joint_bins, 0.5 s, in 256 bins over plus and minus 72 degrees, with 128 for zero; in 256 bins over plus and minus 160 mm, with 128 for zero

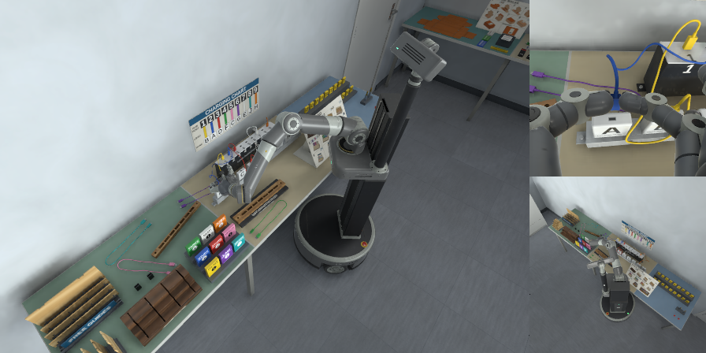R joints -12 66 35 74 111 -101 68, 779 177 163, 58 -66 -47, -73 -68 6, 5, tips 0 -17 158, 30 94 176, 0 11 161, -30 95 177. Torso joints 797. Base. Camera 493 1219 1442, 2 -65 -76, -100 -3 0

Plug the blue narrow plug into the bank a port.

123 134 122 124 127 125 138 0 128 127 129 128 128 128 128 129 129 128 128 128 128 128 128 128
